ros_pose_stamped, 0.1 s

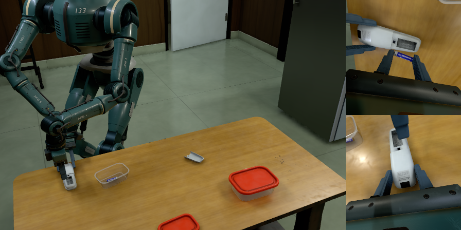R 452 127 517, 50 50 -70, 71 -71 0, 49. L 526 178 561, -1 0 -100, 69 72 -1, 44. Base. Camera 1299 964 1385, -80 -34 -50, -38 92 -2
right_pose: {position: {x: 0.4517, y: 0.1269, z: 0.5169}, orientation: {x: -0.853, y: -0.353, z: -0.355, w: 0.148}}
right_gripper: {position: 0.0493}
left_pose: {position: {x: 0.5260, y: 0.1776, z: 0.5611}, orientation: {x: -0.375, y: -0.927, z: 0.003, w: 0.003}}
left_gripper: {position: 0.0435}
base: {forward: 0.0000, left: 0.0000, turn_left: 0.000}

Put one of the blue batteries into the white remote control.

right_gripper: {position: 0.0390}
left_pose: {position: {x: 0.5233, y: 0.1793, z: 0.5591}, orientation: {x: -0.367, y: -0.930, z: 0.003, w: 0.003}}
left_gripper: {position: 0.0377}
